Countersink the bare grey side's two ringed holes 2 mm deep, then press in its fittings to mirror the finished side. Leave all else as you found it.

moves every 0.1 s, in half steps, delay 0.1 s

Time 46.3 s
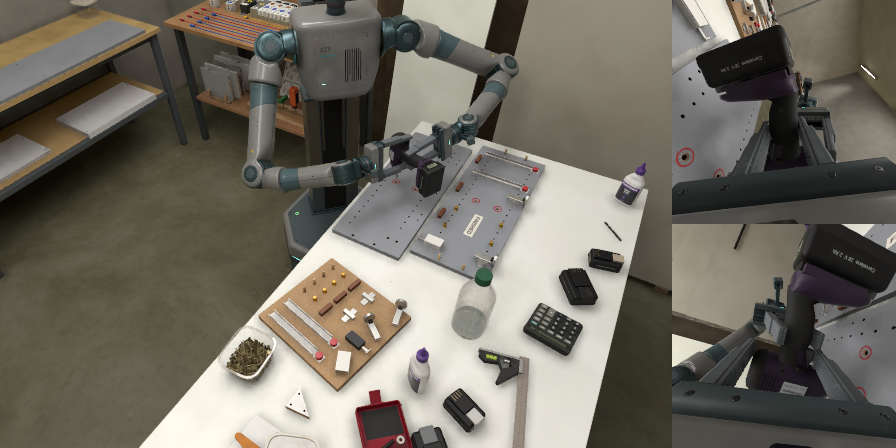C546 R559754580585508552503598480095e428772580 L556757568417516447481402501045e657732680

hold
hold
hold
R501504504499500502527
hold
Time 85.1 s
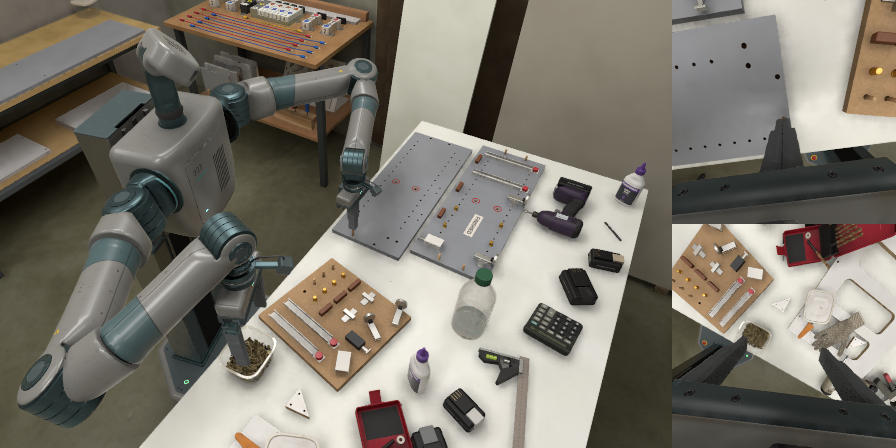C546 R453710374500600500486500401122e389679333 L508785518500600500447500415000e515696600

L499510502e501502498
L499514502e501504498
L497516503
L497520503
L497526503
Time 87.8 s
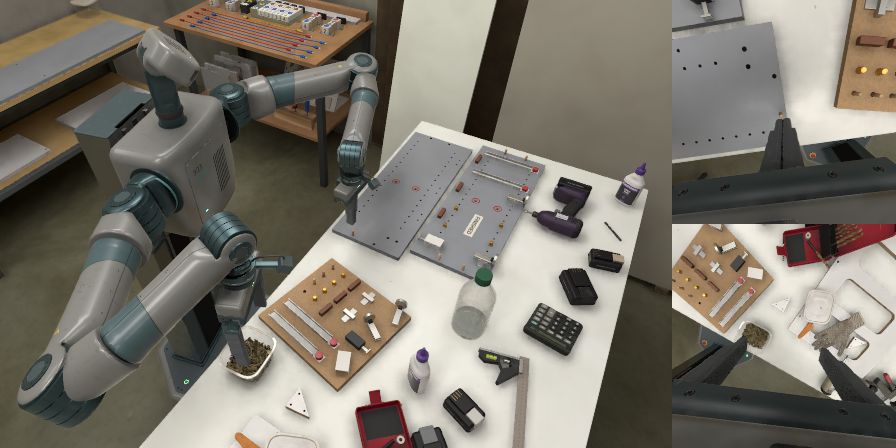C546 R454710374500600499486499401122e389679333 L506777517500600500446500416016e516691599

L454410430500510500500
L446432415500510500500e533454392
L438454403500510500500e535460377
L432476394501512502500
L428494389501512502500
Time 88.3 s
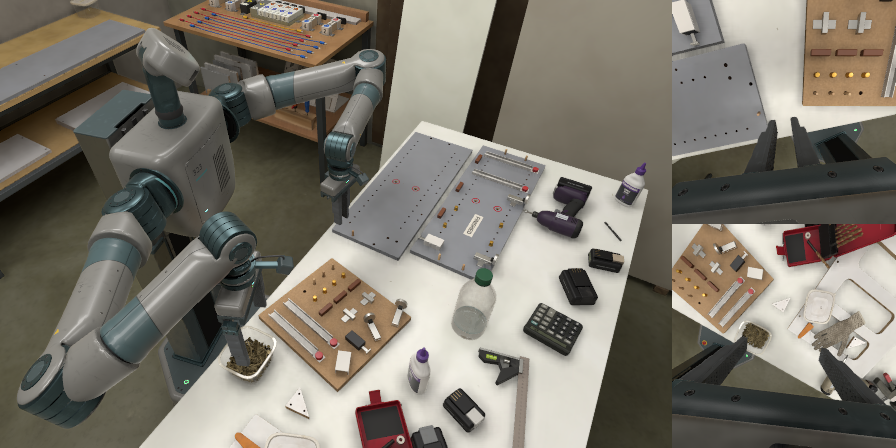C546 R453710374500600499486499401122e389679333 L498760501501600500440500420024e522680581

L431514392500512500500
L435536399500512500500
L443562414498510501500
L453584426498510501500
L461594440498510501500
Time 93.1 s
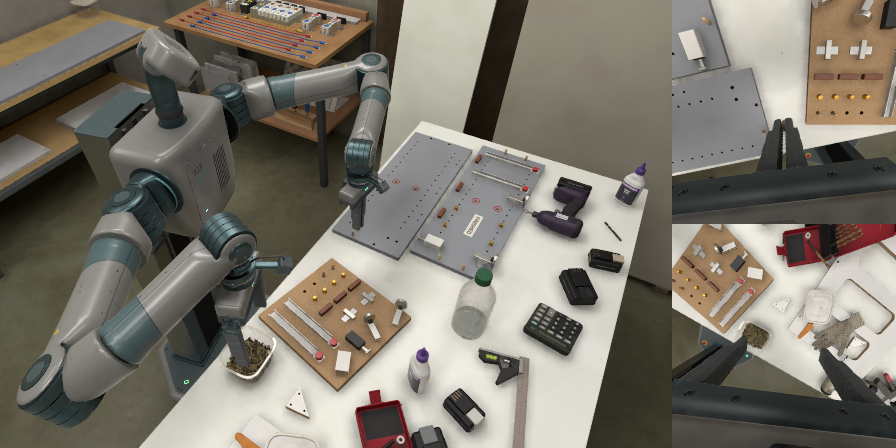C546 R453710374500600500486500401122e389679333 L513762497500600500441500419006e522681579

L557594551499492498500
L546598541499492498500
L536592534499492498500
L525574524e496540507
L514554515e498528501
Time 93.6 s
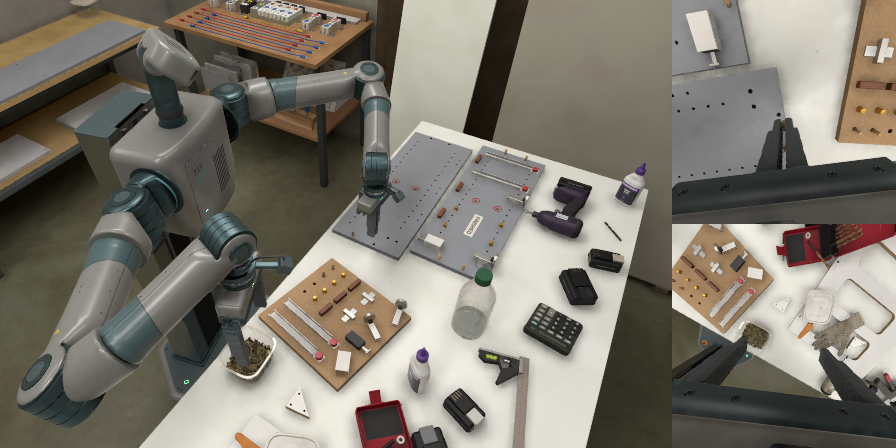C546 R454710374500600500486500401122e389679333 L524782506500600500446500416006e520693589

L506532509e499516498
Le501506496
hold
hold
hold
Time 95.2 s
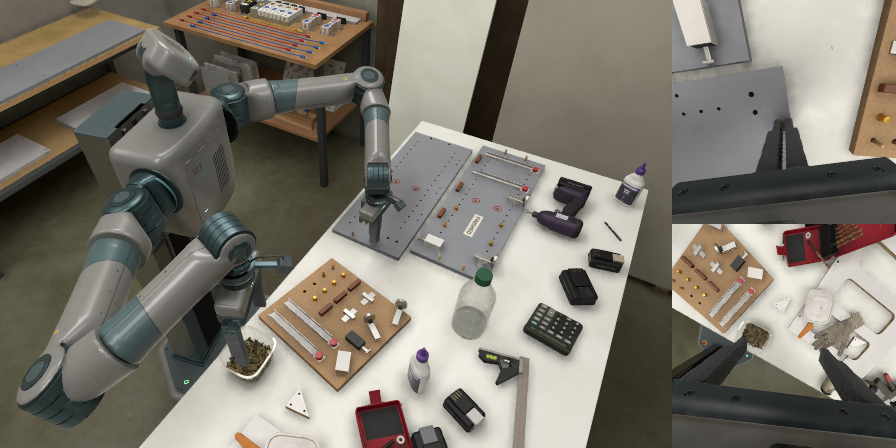C546 R453710374500600499486499401122e389679333 L525790508500600500446500416006e520698589

hold
L499516502
L497522505
L497526505
L497528505
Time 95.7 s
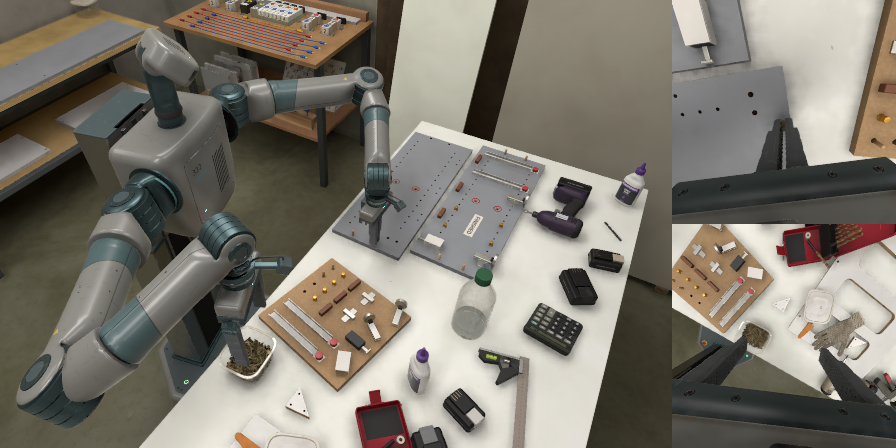C546 R453710374500600500486500401122e389679333 L525791508501600500446500416006e520698589

L497522505
L499514504
L499506504
L499502504
L499500502
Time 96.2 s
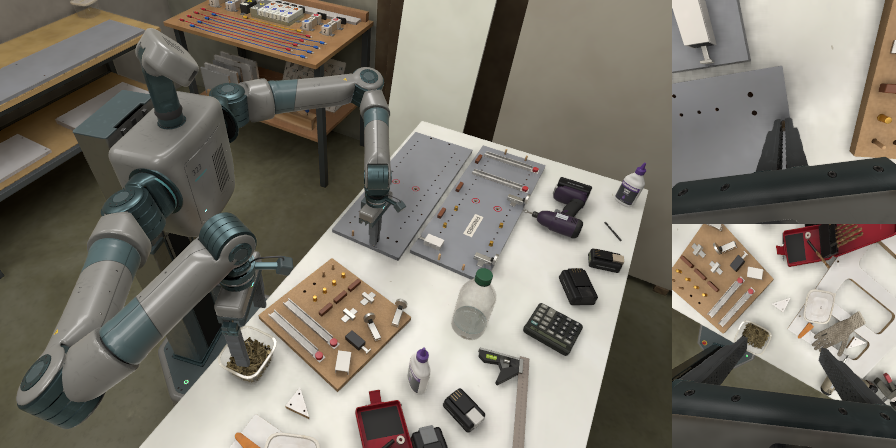C546 R453710374500600500486500401122e389679333 L525791508500600500446500416006e519699589

hold
hold
L499500502500498500510
hold
hold
hold
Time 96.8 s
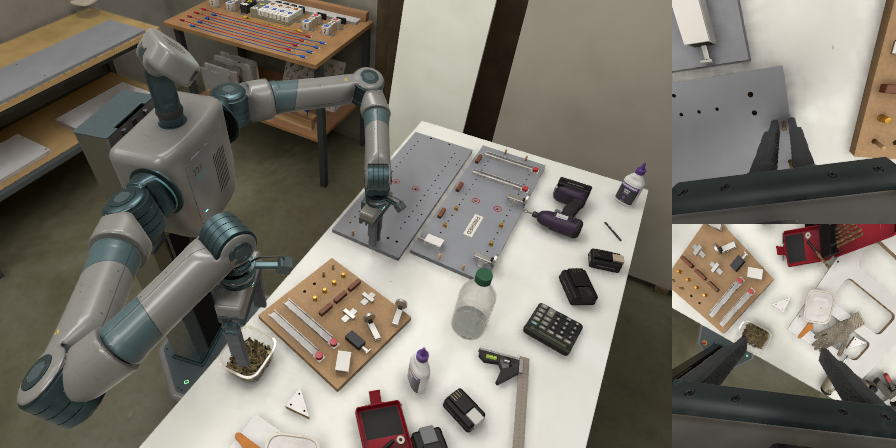C546 R454710374500600500486500401122e389679333 L525792508500600500447500415016e519699589

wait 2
L499486502
L501472502
L500460500
L498460501
L498472501
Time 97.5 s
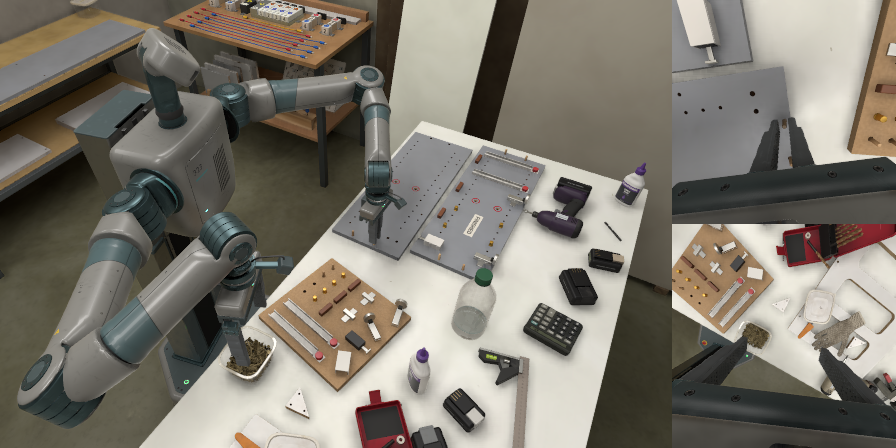C546 R454710374500600500486500401122e389679333 L525788508500600500447500415016e519697590

L499484502
hold
hold
hold
L498500501500500500484
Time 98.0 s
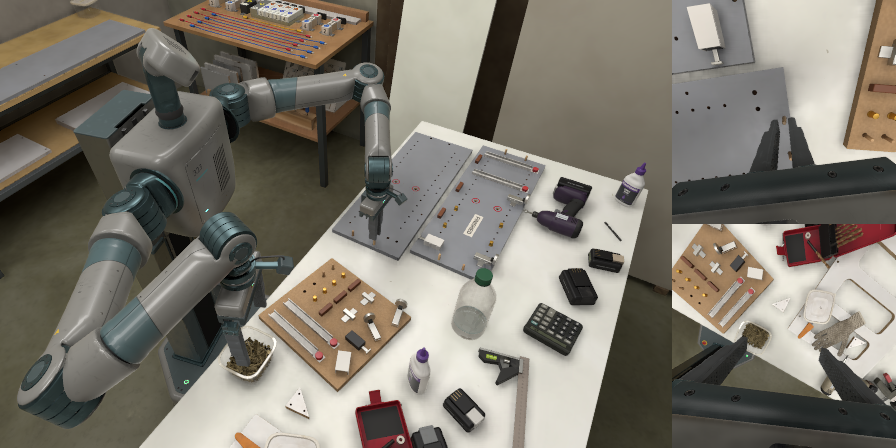C546 R454710374500600500486500401122e389679333 L525785508500600500447500415016e519695590

L498502501
L498504501
L499508502
L499510502
L499514502
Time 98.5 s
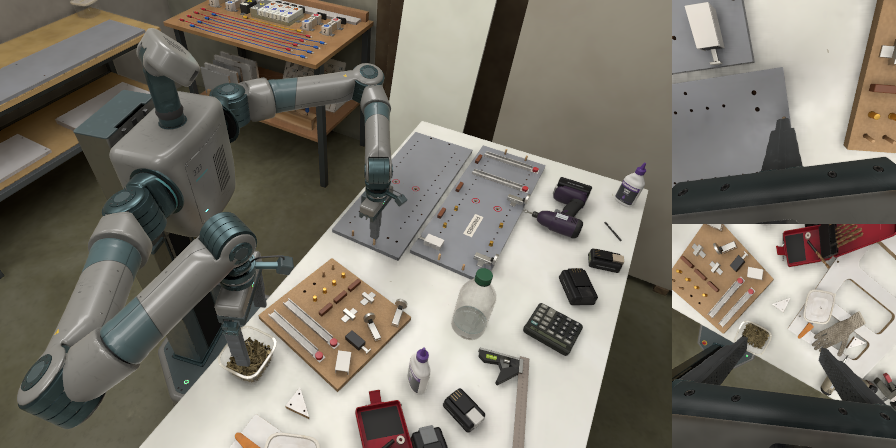C546 R454710374500600500486500401122e389679333 L525786508500600500447500415000e519696590

L499516502
L499520504
L497526505
L497536505e502514491
L498544507e502516491
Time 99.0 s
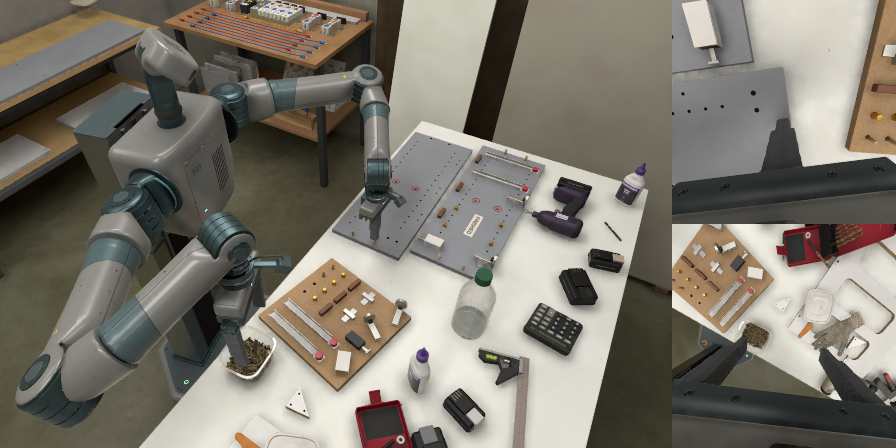C546 R453710374500600500486500401122e389679333 L525787507501600499447500415000e519697590

L498550509e501524489
L498550509
L496546509
hold
hold
L496534509
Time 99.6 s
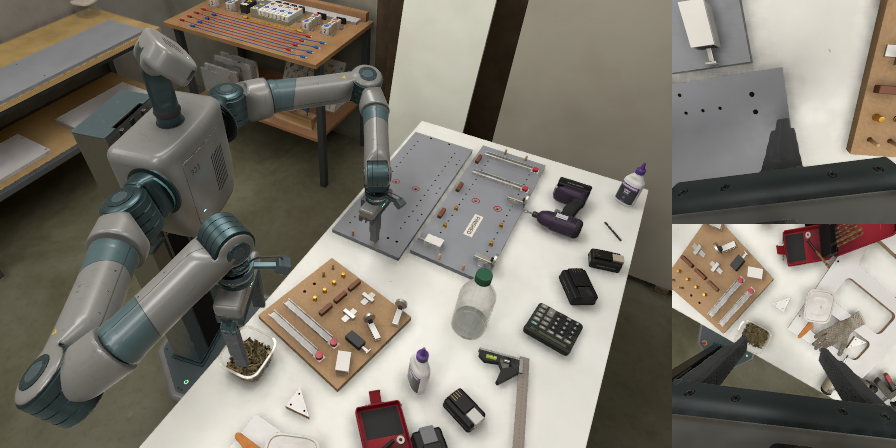C546 R453710374500600500486500401122e389679333 L525789507501600499447500415000e519697589

L496524509
L496504509
L494480508
L490450503502502499500
L486424495
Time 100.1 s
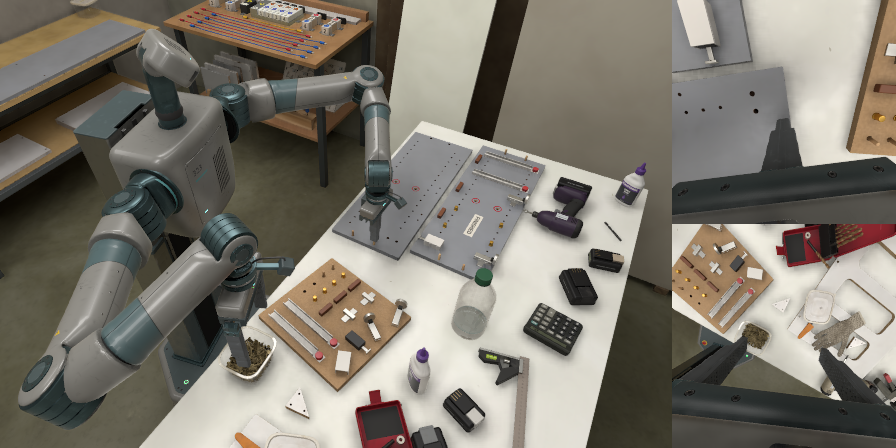C546 R454710374500600500486500401122e389679333 L525788508500600500447500415000e519697590

L488432493
L491462496500502500500
L496488499
hold
hold
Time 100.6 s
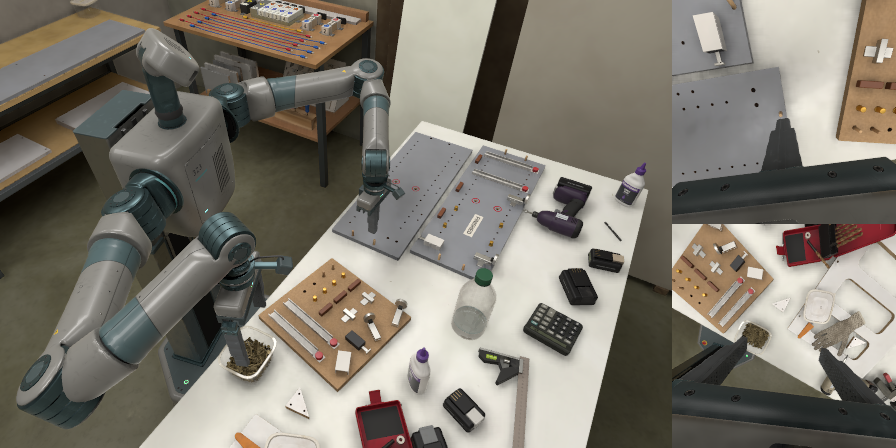C546 R453710374500600500486500401122e389679333 L523778507500600500446500416000e519692590

hold
L486460485500502500528e505474482
L471424471500504500500e509454471
L457404449500508500500e514440451
L444412439500510500500e516448436
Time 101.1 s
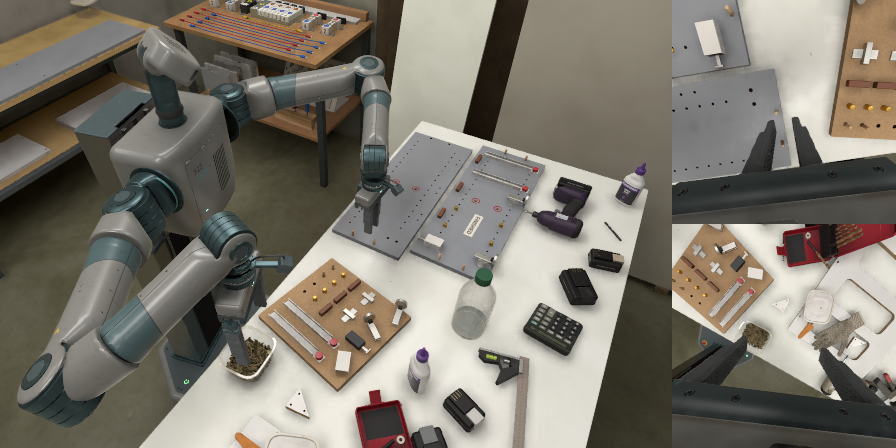C546 R454710374500600499486499401122e389678333 L521771504501600500444500417028e520688588

L431432423500510500500
L423454413500510500500
L414476403501510502500
L410490398501508502500
L407498395501508502500
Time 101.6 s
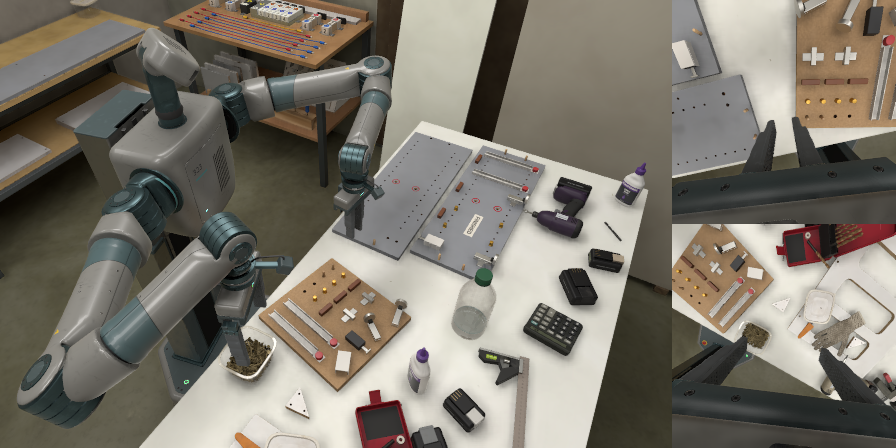C546 R454710374500600499486499401122e389679333 L504759483500600500438500421028e525680565

L408504397500510500500e503498360
L413516401498510501500
L420534410498510501500
L429560422498510501500
L440584433498510501500
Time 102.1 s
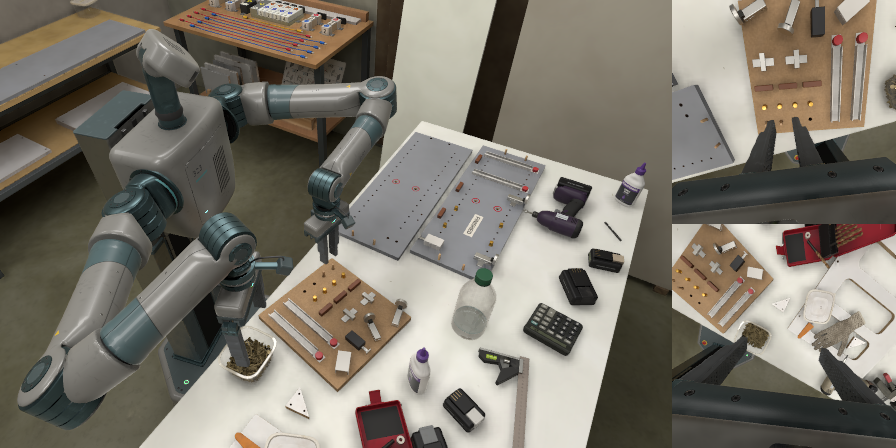C546 R453710374500600500486500401122e389679333 L486764462500600501433501426028e524682537

L450596447498508501500
L461596457498506501500
L471580471498504501500
L483560482498504499500
L490536492
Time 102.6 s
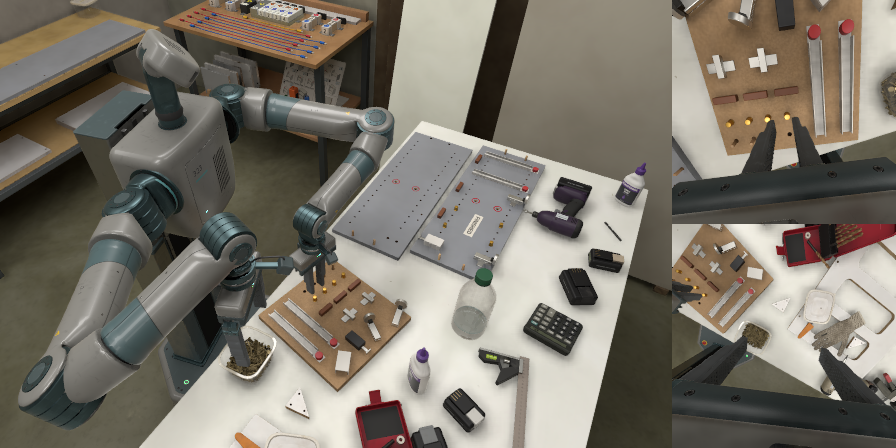C546 R454710374500600500486500401122e389679333 L479782454500600501430500429028e522694525

hold
hold
hold
hold
L499510502
L499520502
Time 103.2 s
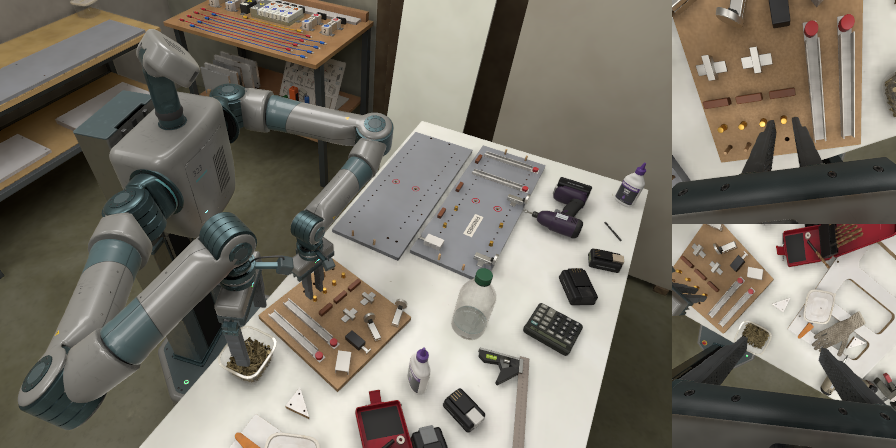C546 R453710374500600500486500401122e389679333 L478785453500600500429500430028e522698523

L501532502e497520497
L501534502e497520497
L499532502e497518497
L499524502
L499514502500500500500
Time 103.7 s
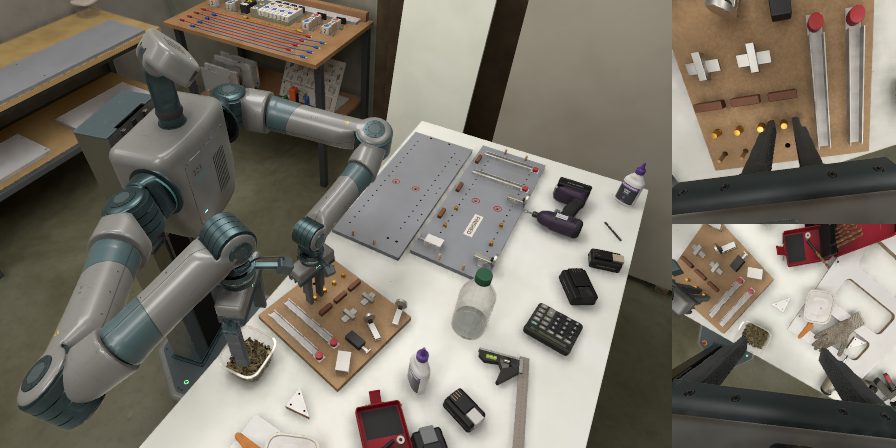C546 R453710374500600500486500401122e389679333 L478792453500600500429500430028e521701523

hold
hold
hold
L499498502500500500472
hold
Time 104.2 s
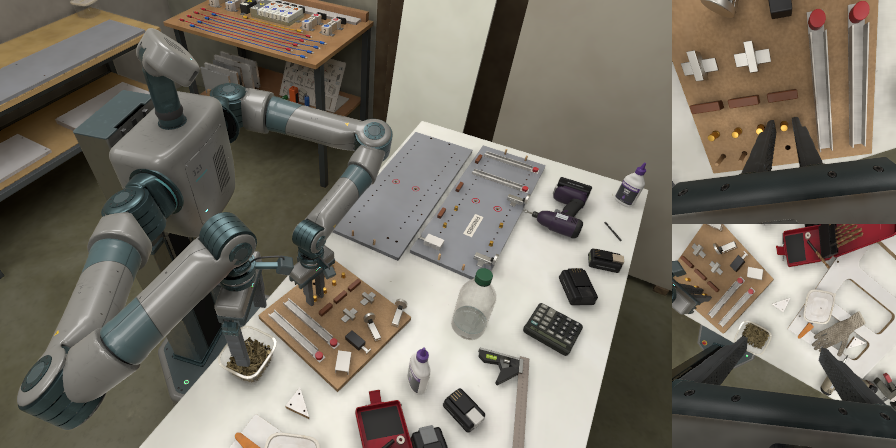C546 R453710374500600500486500401122e389679333 L478793453500600500429500430027e521702522

hold
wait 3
L498492501
L499486502
L499472502
L501460504
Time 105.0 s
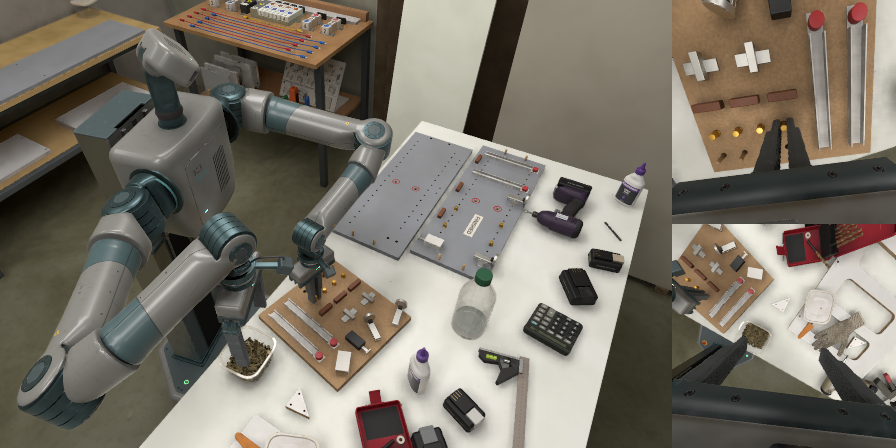C546 R453710374500600500486500401122e389679333 L478792453500600500429500430010e521702522

L503442512500502500500
L506426521500504500500
L511410532500508500500
L516398543500510500500
L522396556500514500500
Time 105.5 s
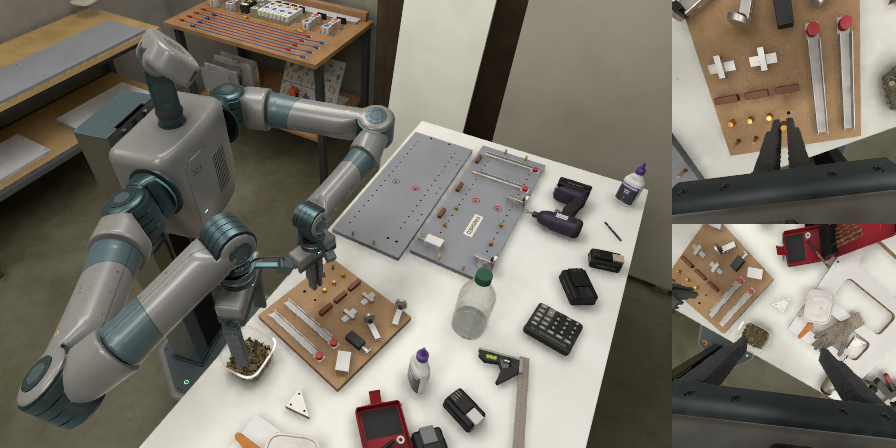C546 R453710374500600500486500401122e389679333 L480775457500600500426500432010e523691528

L525402570501514502500e511428580
L531420583501516502500
L536440596502516499500
L540464609502516499500
L545482618502516499500
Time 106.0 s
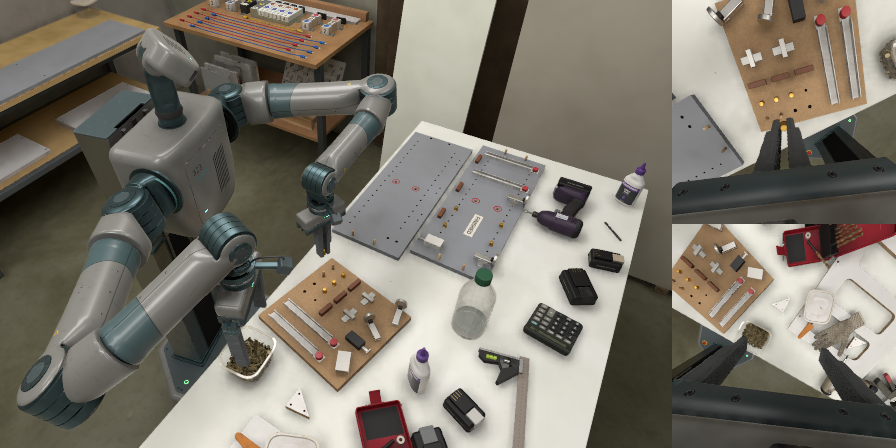C546 R453710374500600500486500401122e389679333 L486760472500600500420500440010e525680544

L548494624500514500500
L549498626500514500500
L549500628500516500500e473502652
L549500628502516499500
L549498628502516499500
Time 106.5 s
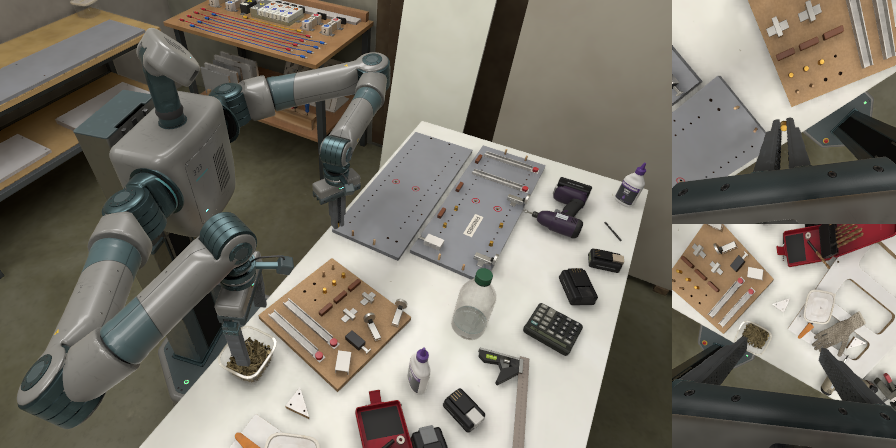C546 R454710374500600500486500401122e389679333 L498759501500600499413499451010e521679582

L549498626502514499500
L549498628502514499500
L549500628502516499500e432508630
L548506624502516499500e428508623
L544516617500516500500
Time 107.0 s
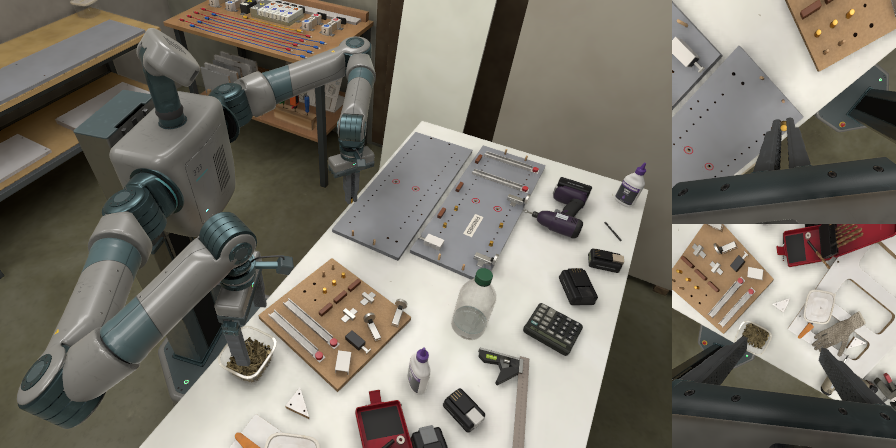C546 R454710374500600500486500401122e389679333 L509759527500600500408500461010e508681612

L539536605499516498500
L536556594501516498500
L530580581502516499500
L527596567502514499500
L522602556500512500500
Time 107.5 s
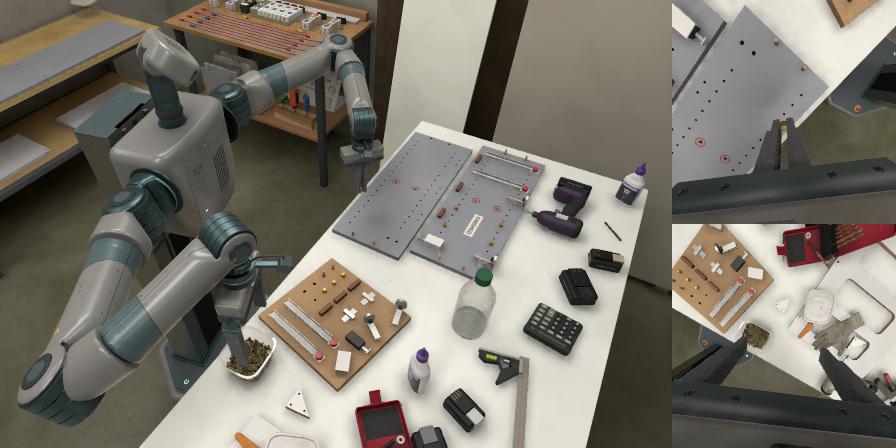C546 R453710374500600500486500401122e389679333 L516770545499600500404499471010e497687626

L516594545499510498500e482534517
L509576535499508498500e490520509
L506556523499506498500e495518504
L501532512e499514498
Le501506498
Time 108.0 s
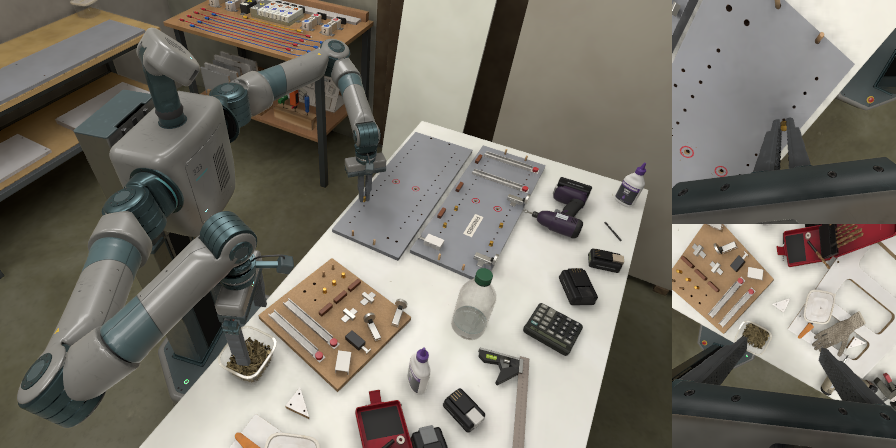C546 R454710374500600499486499401122e389679333 L519788553500600500403500478010e493694630

hold
L498500501
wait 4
L498498499
hold
hold
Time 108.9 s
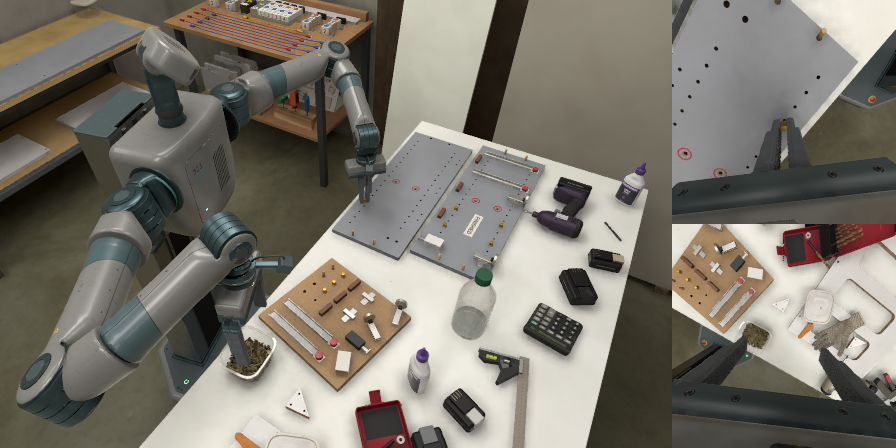C546 R454710374500600499486499401122e389678333 L519789553500600500402500478010e493694630

hold
L498502501
L498508501
L498512501
L498512501
L498510501
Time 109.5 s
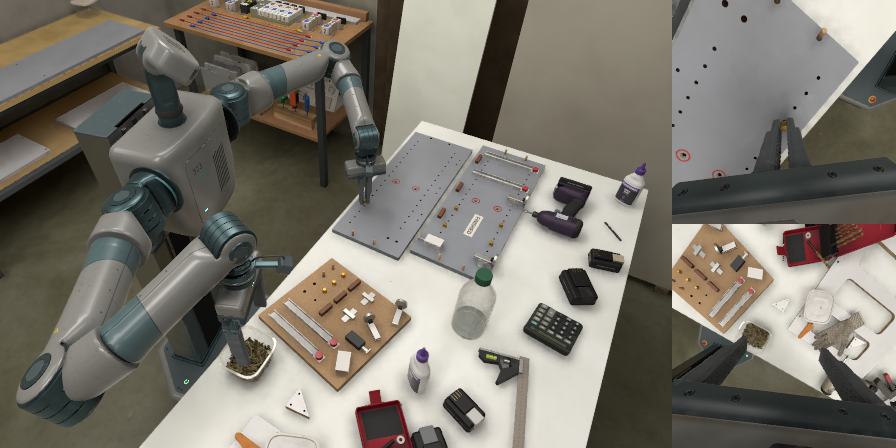C546 R454710374500600499486499401122e389678333 L519790553500600500402500478010e493695630

L498508501
L498508501
L498510501
L498512501
L498516501
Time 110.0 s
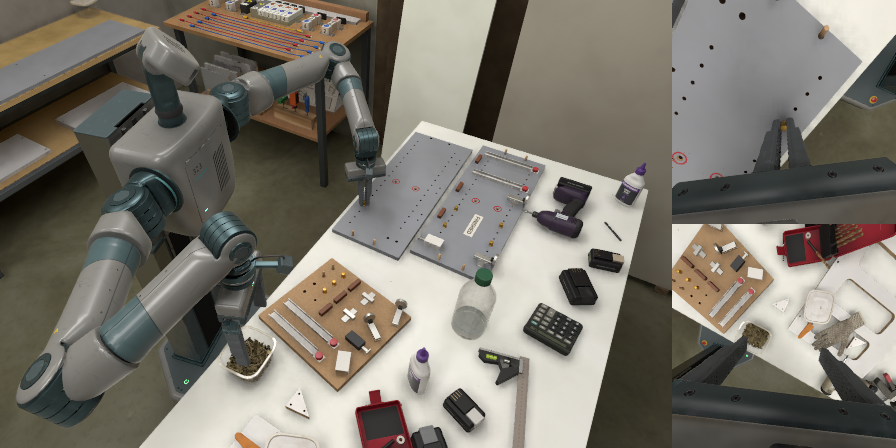C546 R453710374500600499486499401122e389678333 L519792553500600500402500478010e494696629

hold
hold
hold
hold
L498512501
L498516501
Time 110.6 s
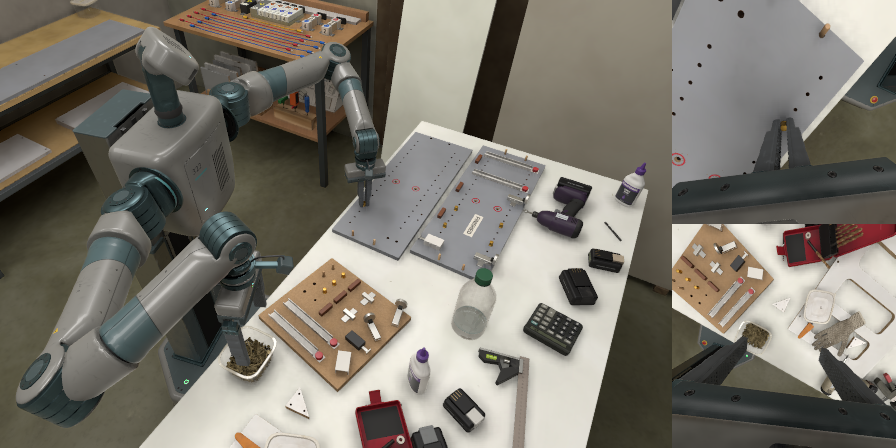C546 R453710374500600499486499401122e389678333 L519793553500600500403500478010e494696629

L499520502
L499522502
L497524503500500500500
L497530503
L497534503
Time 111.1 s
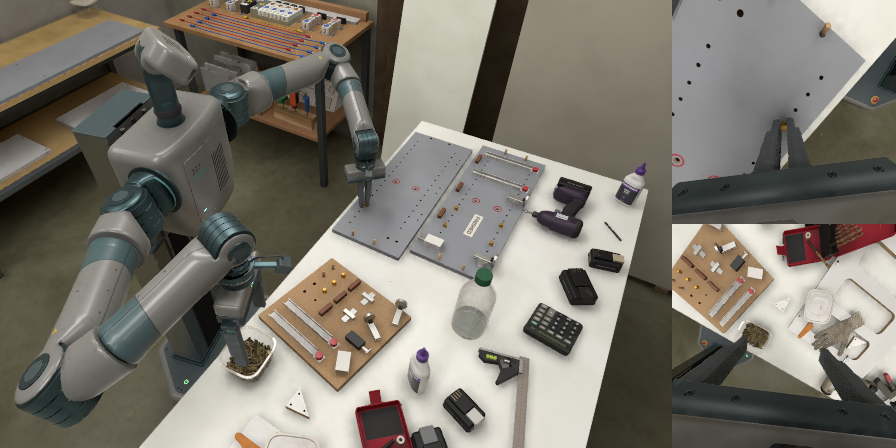C546 R453710374500600500486500401122e389678333 L519794553500600500402500478010e494697629

L497538503
hold
hold
hold
L497530503
L497520503
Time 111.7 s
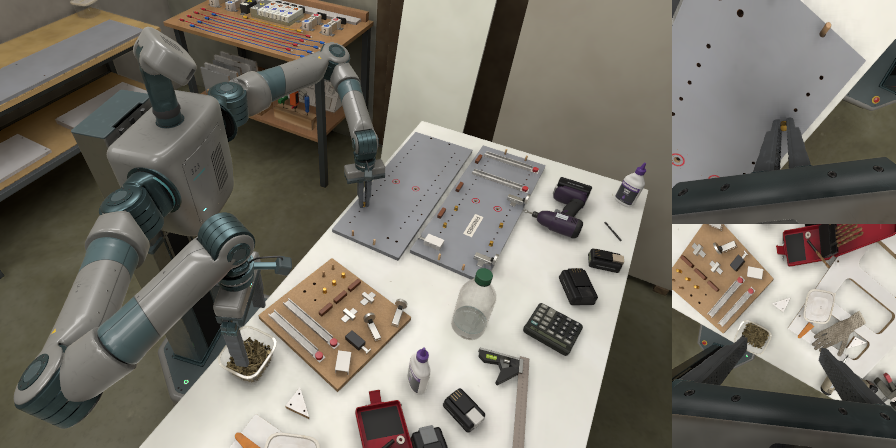C546 R453710374500600500486500401122e389678333 L519794553501600500403501478010e494697629

L499514502
L498506501
L498504501
L500500500
hold
